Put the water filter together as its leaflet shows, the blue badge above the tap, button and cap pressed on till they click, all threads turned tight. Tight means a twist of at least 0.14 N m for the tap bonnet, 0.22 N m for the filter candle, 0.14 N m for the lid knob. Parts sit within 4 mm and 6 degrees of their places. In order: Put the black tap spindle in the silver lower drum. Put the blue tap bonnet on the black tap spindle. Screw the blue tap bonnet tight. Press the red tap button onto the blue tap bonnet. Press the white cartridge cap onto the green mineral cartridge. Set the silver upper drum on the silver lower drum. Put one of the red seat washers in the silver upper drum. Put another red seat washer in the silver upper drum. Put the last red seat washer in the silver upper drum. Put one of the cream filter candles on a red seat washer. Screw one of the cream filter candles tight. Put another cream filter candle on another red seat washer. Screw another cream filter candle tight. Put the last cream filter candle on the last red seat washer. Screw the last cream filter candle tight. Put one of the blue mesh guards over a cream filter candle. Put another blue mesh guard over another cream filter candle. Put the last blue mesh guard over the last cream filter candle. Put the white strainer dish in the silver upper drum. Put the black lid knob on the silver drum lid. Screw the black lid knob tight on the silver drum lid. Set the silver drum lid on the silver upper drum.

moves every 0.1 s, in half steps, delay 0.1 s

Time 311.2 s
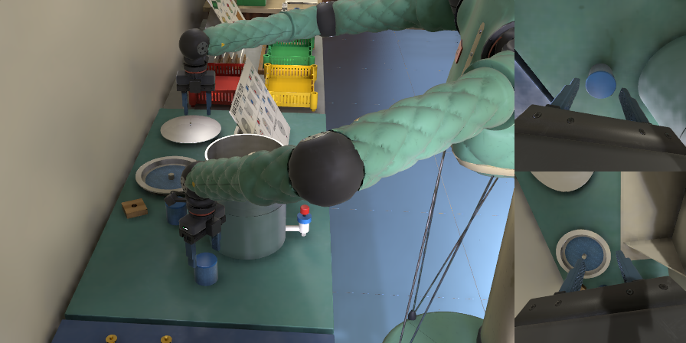C532 R455718690499600500600501502056e560666762 L469749557500600500563500578072e531630466

L502510501
L502510501
L502508499
L504504499
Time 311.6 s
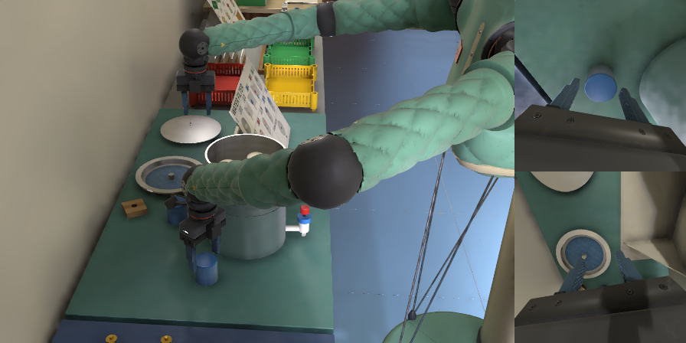C532 R455718690499600500600501502056e560666762 L469752558500600500562500578072e530632466

hold
L502498499
hold
hold
L502508499
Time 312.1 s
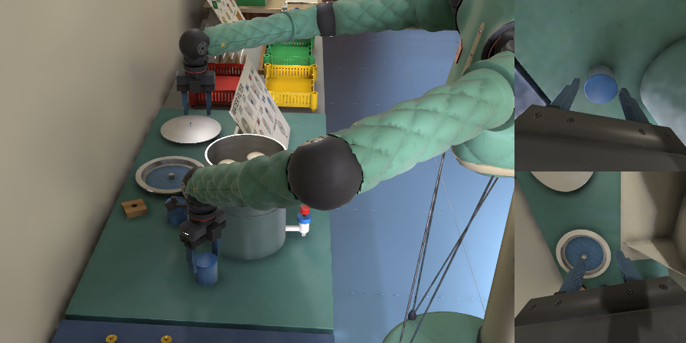C532 R455718690499600500600501502056e560666762 L469753557500600500563500578072e530632466

L504522499500502500500
L504520499
hold
hold
